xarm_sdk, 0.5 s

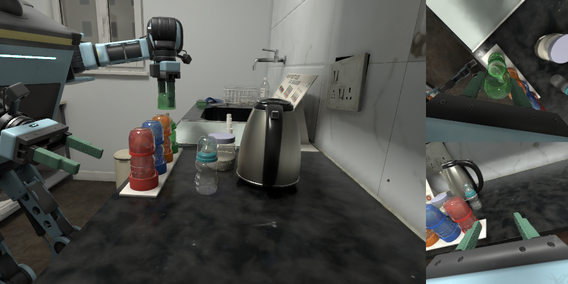R 504 -208 106, 92 18 -35, 19 -98 0, 72. L 499 157 171, 1 -1 -100, 75 -66 1, 56. Base. Camera 856 -582 276, -25 93 -27, 96 27 3
right.set_servo_cartesian([504.3, -207.5, 105.9, 179.8, -69.6, 11.1])
right.set_gripper_position(556)
left.set_servo_cartesian([498.6, 156.9, 171.0, 179.2, -0.3, 48.4])
left.set_gripper_position(430)
base.move(0.0, 0.0, 0.0)

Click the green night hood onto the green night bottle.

right.set_servo_cartesian([504.2, -207.7, 105.5, 179.8, -69.6, 11.1])
left.set_servo_cartesian([498.2, 157.8, 133.4, 179.2, -0.3, 48.3])
left.set_gripper_position(341)
base.move(0.1, -0.1, 0.0)
